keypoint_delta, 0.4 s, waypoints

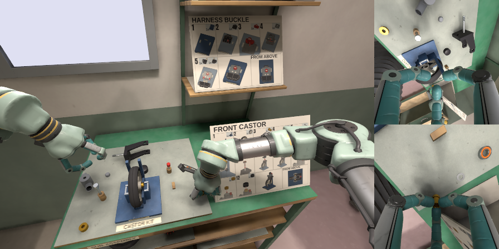R 61 561 330, -6 99 12, 76 -4 65, 9, tips 0 -13 132, 11 6 132, -10 5 132. L -286 385 338, 30 92 26, -38 -14 91, 26, tips 0 21 132, 18 -10 132, -18 -10 132. Base. Camera 614, 0 60 80, 100 0 0

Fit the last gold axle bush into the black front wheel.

R516455460401459477388479458t500506497i492495494m509496494 L501500500498499504501500495t500500500i500500500m499500500 B500500500
